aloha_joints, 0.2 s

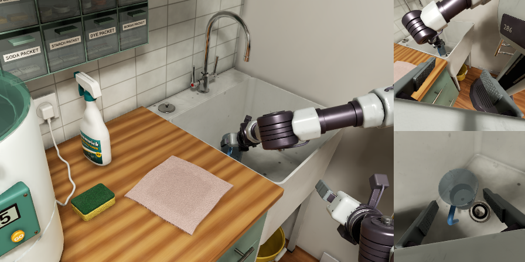R joints 77 -5 125 92 9 -11 100, 426 -597 161, 5 -69 -72, -100 -7 0, 104. L joints 59 51 -33 137 -63 30 -120, 330 46 502, -21 -86 -46, -85 39 -35, 104. Torso joints 658. Camera 715 572 1048, -8 -81 -58, -100 6 7
[1.027, 0.887, -0.572, 2.386, -1.099, 0.528, -2.100, 1.00, 1.340, -0.085, 2.178, 1.603, 0.162, -0.188, 1.742, 1.00, 0.658]

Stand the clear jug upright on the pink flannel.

[1.027, 0.887, -0.572, 2.386, -1.099, 0.528, -2.100, 1.00, 1.299, -0.040, 2.180, 1.528, 0.154, -0.176, 1.751, 1.00, 0.658]
